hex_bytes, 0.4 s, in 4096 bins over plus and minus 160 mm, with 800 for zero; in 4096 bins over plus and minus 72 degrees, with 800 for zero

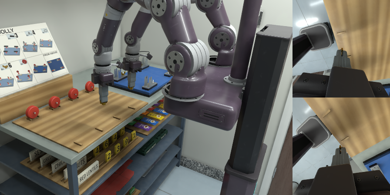R -48 479 1202, 0 100 0, -57 -1 82, 3. L -157 480 1021, 0 100 0, -57 0 82, 3. Base. Camera 634, 2 42 91, 100 -5 0

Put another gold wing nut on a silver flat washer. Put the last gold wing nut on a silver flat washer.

7F48017FF800800800FED7F48017FD800800800FF385743E802
